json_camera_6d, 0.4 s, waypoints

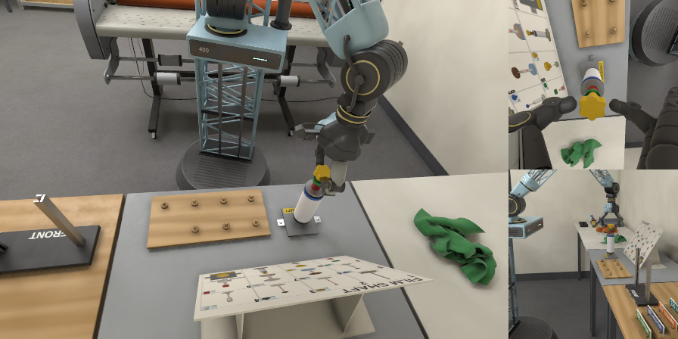R 169 14 633, -11 65 76, 0 -76 65, 53, tips 0 -39 161, 30 124 157, 0 37 164, -30 122 160. Base. Camera 701, 11 -65 -75
{"arm": {"position": [0.169, 0.014, 0.633], "rotation": [-0.994, -0.074, -0.080, 0.004, -0.760, 0.650], "gripper": 0.053, "thumb": [0.000, -0.039, 0.161], "index": [0.030, 0.124, 0.157], "middle": [0.000, 0.037, 0.164], "ring": [-0.030, 0.122, 0.160]}, "base": [0.000, 0.000, 0.000]}

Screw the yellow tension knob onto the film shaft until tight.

{"arm": {"position": [0.169, 0.013, 0.633], "rotation": [-0.994, -0.077, -0.077, 0.009, -0.759, 0.651], "gripper": 0.029, "thumb": [0.000, -0.027, 0.158], "index": [0.030, 0.124, 0.158], "middle": [0.000, 0.023, 0.160], "ring": [-0.030, 0.125, 0.157]}, "base": [0.000, 0.000, 0.000]}
